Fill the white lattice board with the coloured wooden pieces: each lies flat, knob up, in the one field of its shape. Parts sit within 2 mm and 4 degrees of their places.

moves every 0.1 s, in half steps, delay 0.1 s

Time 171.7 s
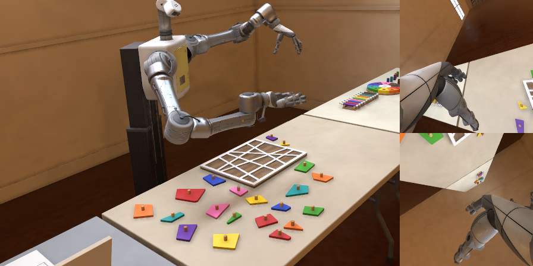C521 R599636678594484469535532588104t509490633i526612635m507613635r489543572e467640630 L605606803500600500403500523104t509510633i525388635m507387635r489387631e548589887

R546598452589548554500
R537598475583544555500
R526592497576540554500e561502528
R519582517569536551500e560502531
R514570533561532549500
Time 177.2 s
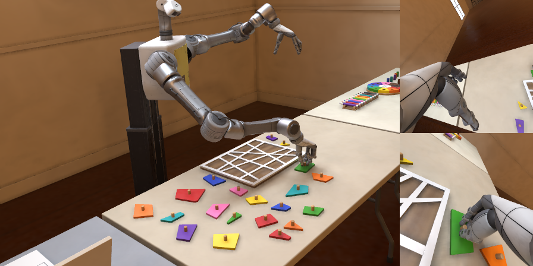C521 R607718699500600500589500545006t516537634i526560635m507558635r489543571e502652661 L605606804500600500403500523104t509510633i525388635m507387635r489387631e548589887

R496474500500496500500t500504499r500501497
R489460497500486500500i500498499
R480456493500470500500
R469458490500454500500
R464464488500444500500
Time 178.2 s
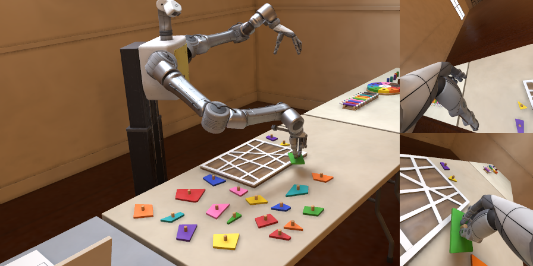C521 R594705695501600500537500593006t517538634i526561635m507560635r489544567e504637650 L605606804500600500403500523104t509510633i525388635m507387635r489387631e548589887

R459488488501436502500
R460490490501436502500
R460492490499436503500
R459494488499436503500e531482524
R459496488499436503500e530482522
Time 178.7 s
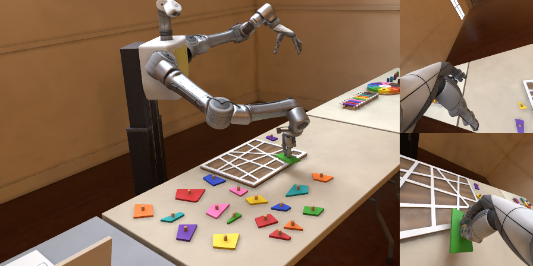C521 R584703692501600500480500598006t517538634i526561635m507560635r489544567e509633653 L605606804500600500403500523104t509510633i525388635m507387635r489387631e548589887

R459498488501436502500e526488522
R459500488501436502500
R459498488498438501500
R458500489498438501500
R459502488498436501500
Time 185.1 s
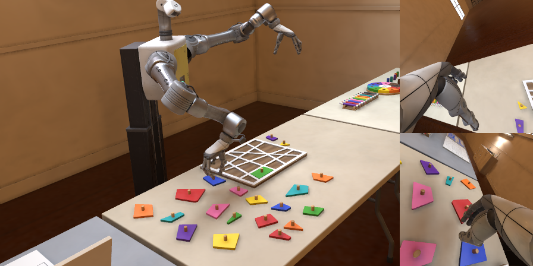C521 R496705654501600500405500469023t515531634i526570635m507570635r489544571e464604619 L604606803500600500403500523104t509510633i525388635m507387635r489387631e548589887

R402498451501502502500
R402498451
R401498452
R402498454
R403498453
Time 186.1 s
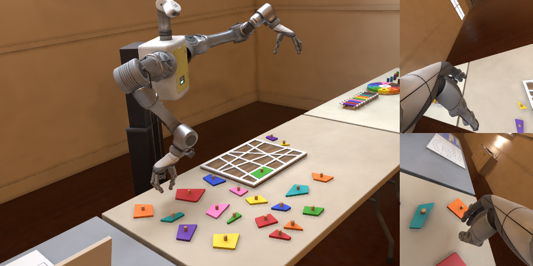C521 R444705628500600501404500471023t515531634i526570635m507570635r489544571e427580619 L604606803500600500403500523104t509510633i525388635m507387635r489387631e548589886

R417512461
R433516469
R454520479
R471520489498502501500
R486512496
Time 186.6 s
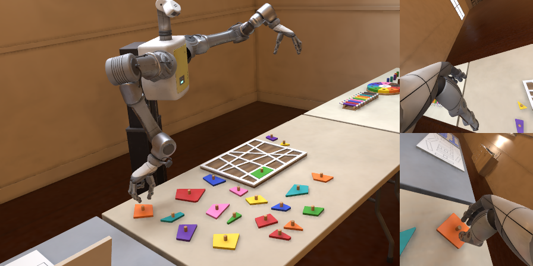C521 R426710619500600501404500471023t515531634i526570635m507570635r489544571e423579620 L604606803500600500403500523104t509510633i525388635m507387635r489387631e548589886

R496502500
hold
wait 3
R501498502
R502498504
hold
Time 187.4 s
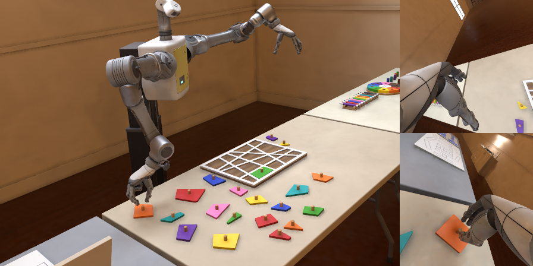C521 R425711618499600500404499472023t515531634i526570635m507570635r489544571e423579620 L604606803500600500403500523104t509510633i525388635m507387635r489387631e548589886

hold
hold
R496508502t500503500i500498500m500497500
R496518500t501504500i500496500m500496500
R496526500t501504500m500496500
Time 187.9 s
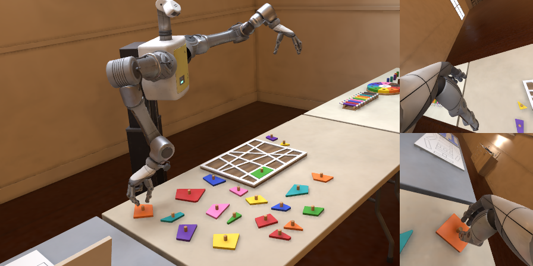C521 R425713618499600500404499472018t516533634i526568635m507568635r489544571e424581620 L604606803500600500403500523104t509510633i525388635m507387635r489387631e548589886

R496528502t501504500i499496500m500496500
R497522504i499496500m500496500
R499514503t501503500i500496500m500496500
R498506501t501503500i500496500m500496500
Rt501503500i500496500m500496500
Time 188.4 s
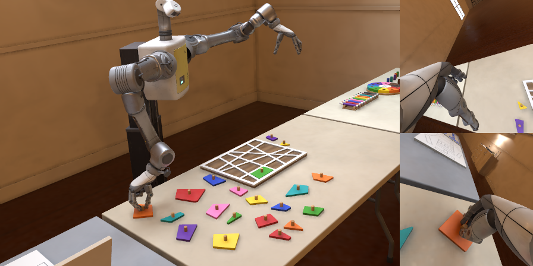C521 R425719618499600500404500472008t516538634i526562635m507562635r489544571e425586619 L604606803500600500403500523104t509510633i525388635m507387635r489387631e548589886

Rt500499500i500495500m500495500
Rt500502499i500499499m500499499
Rt500504499r500500498
Rt501506499i499500500m500500499r500500497
R499496503r500500497
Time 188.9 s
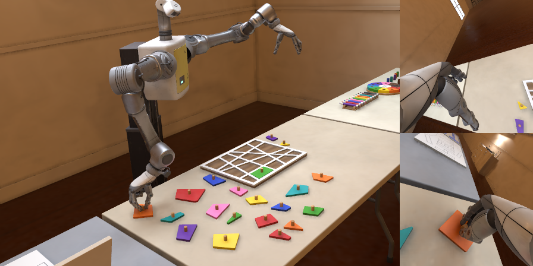C521 R425719618499600500404500472006t517539634i526561635m507561635r489544569e425586619 L604606803500600500403500523104t509510633i525388635m507387635r489387631e548589886

R500482504i499497500m500498500r500501498
R506466506
R520452516499504498500
R540446528499508498500
R561452540500512500500
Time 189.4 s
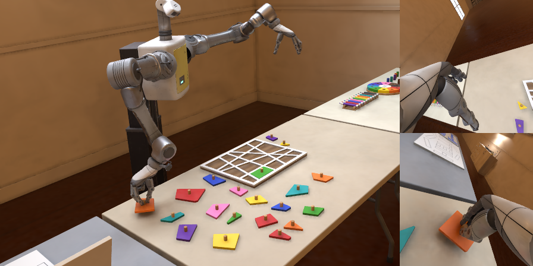C521 R430710621500600499403500474006t517539634i525561636m507560636r489545567e424579620 L604606803500600500403500523104t509510633i525388635m507387635r489387631e548589886

R575462550501516502500
R584472557500516500500
R585480558500516500500e542524489
R586490560502518499500
R587494562502518499500
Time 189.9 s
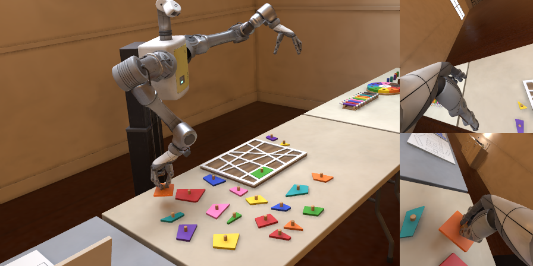C521 R452703636500600500401500489006t517539634i525561636m507560636r489545567e432583618 L605606803500600500403500523104t509510633i525388635m507387635r489387631e548589886

R583498564501518502500
R581498568500518500500
R577500569502520499500
R574500573502520499500
R574498576500520500500
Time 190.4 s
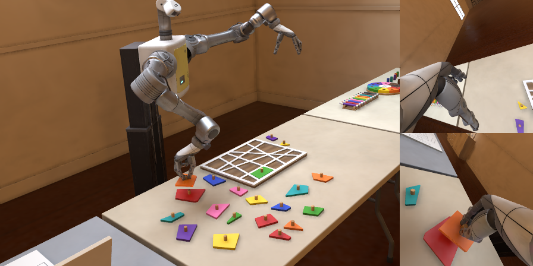C521 R473703654500600500400500507006t517539634i525561636m507560636r489545567e449595617 L605606803500600500403500523104t509510633i525388635m507387635r489387631e548589886

R568498579500520500500
R563500582502522499500e573538512
R559500586502522499500
R552498590502522499500
R547498593502522499500
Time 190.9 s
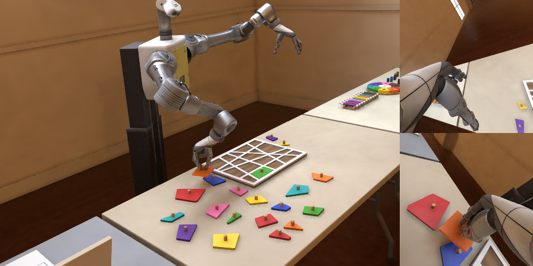C521 R491703676500600500404500526006t517539634i525561636m507560636r489545567e468606620 L605606803500600500403500523104t509510633i525388635m507387635r489387631e548589887

R540498594502524499500
R535502597502524499500
R532506599502524499500
R526512597502524499500e555546534
R519518585502520499500
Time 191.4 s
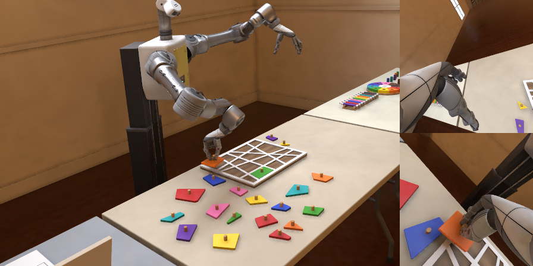C521 R500704700499600500411499545006t517539634i525561636m507560636r489545567e480616626 L605606803500600500403500523104t509510633i525388635m507387635r489387631e548589887

R514524567501516497500
R508528544501510497500
R502526524502506499500t500503499i500498499r500500499
R499516510
hold
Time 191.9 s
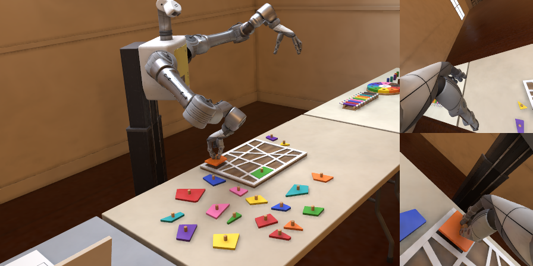C521 R503710713499600500416499554006t517538634i526561636m507560636r489545567e488626633 L605606804500600500403500523104t509510633i525388635m507387635r489387631e548589887

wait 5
R497498499
hold
hold
hold
R499504498496498500500
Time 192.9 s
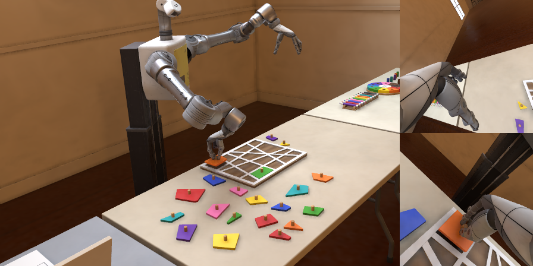C521 R503710713500600500416500554006t517538634i526561636m507560636r489545566e488627633 L605606804500600500403500523104t509510633i525388635m507387635r489387631e548589887

R499506498489498501500
R500506500487498501500
R499504503488498500500
R497506504491500500500
R497506504
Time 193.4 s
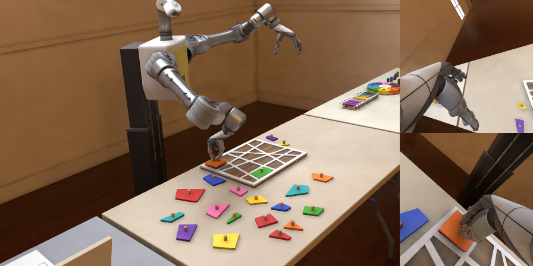C521 R503712713499600491415504553006t517538634i526561636m507560636r489545566e491628635 L605606804500600500403500523104t509510633i525388635m507387635r489387631e548589887

R498506505498500501500
R498504505500500500500
R499506503506500499500
R498508496512500498500
R496510493514500497500
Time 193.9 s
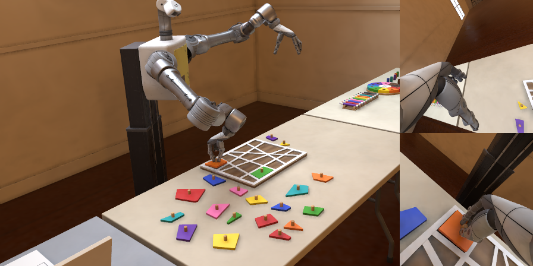C521 R503715714499600494415502553006t517538634i526561636m507560636r489545566e491630636 L605606804500600500403500523104t509510633i525388635m507387635r489387631e548589887

R498510492512500498500
R500506496
hold
hold
Rt500502500i500499500
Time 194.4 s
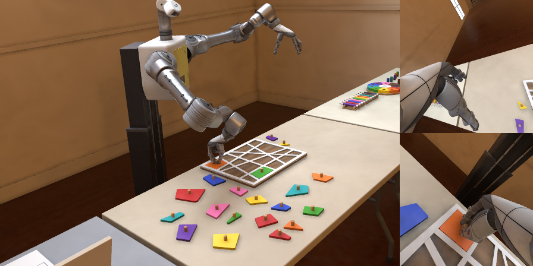C521 R503716713500600500415500553006t517539634i526561636m507560635r489545566e488630634 L605606804500600500403500523104t509510633i525388635m507387635r489387631e548589887

Rt500499500i499500500m500500501
Ri500501500m500501500
hold
Rt500499500i500501500m500502500
Ri500502500m500502500
Rt499494500i500507500m500506500
Rt498490500i500511500m500511500r500499502
Rt498490500i500511500m500508500r500499504
Rt499492500i500508500m500503500
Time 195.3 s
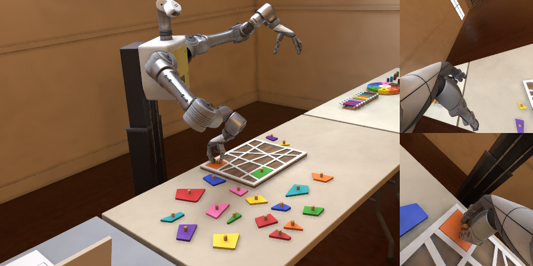C521 R503716713500600500415500553026t515529634i525571635m507571635r489544568e488630634 L605606804500600500403500523104t509510633i525388635m507387635r489387631e548589887

Rr500500503
Rt500501500
Rt500503500
Rt501506500i500498500m500498500r500500498
R497490499r500500497
R496474500t500504499r500500497
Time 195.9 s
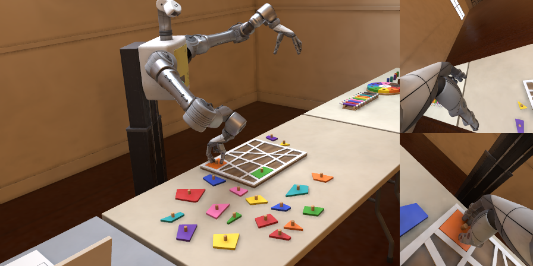C521 R503716713500600500415500553026t515529634i526574635m507569635r489544570e488629634 L605606804500600500403500523104t509510633i525388635m507387635r489387631e548589887

R499460487t500503500i500498500r500501498
R502454462t500499500i500497500m500502500r500500503
R504462432
R501476406i500499500
R495486391
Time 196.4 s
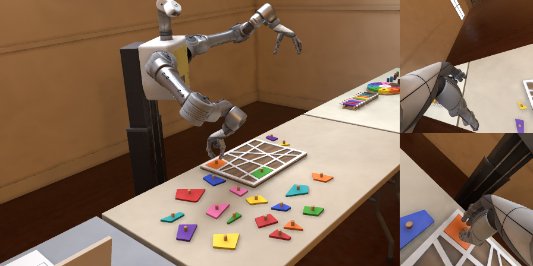C521 R504706703500600500415500553023t515531634i525570635m507570635r489544571e481618627 L605606804500600500403500523104t509510633i525388635m507387635r489387631e548589887

R485494390500502500500e443446467
R473498392
R461498396
R448498401
R436500408498500501500
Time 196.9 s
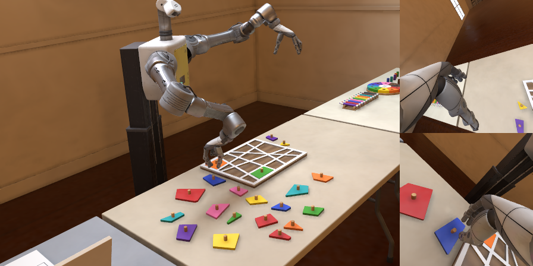C521 R499705676501600501416500554024t515531634i525570635m507571635r489544571e466607620 L605606803500600500403500523104t509510633i525388635m507387635r489387631e548589887

R426504415498502501500
R420508421
R423512431
R432516444
R450518459
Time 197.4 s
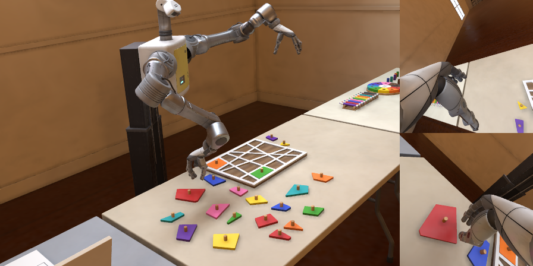C521 R478707652500600500416500555024t515531634i525570635m507571635r489544571e445595616 L604606803500600500403500523104t509510633i525388635m507387635r489387631e548589887

R466520475
R481516486
hold
hold
hold
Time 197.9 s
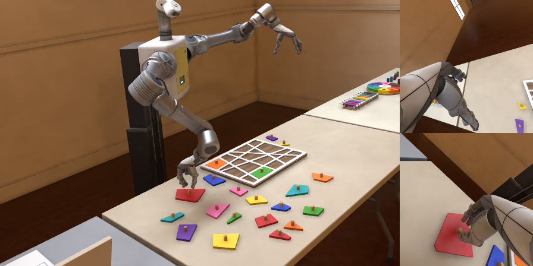C521 R471711646500600500416500555024t515531634i525570635m507571635r489544571e443595616 L605606803500600500403500523104t509510633i525388635m507387635r489387631e548589886

hold
hold
R497498504
hold
R499498503
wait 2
R498508501t500501500i500499500m500498500
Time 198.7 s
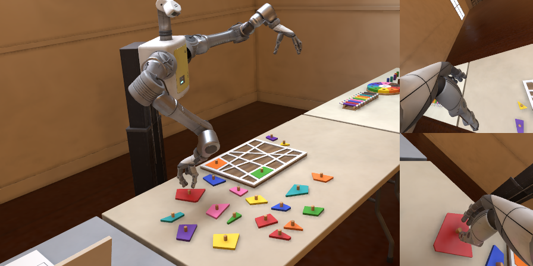C521 R472711647500600500416500555024t515531634i525570635m507571635r489544571e443595616 L604606803500600500403500523104t509510633i525388635m507387635r489387631e548589886

R498518501t501504500i500495500m500495500
R496526502m500495500
R496528502t501503500i500495500m500495500e516520500
R498522501t500503500i500495500m500495500
R501512502i500495500m500495500
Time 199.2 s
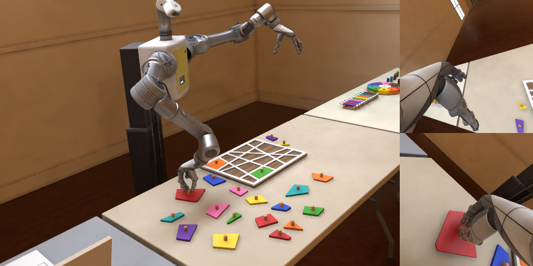C521 R471717647500600500416500555014t516535634i526565635m507564635r489544571e445599617 L604606803500600500403500523104t509510633i525388635m507387635r489387631e548589886

R499506503t500503501i500495500m500495500
Rt500503501i500495500m500495500
Rt500502500m500495500
R498498501t500504498i499498499m500499499r500500499
Rr500500497
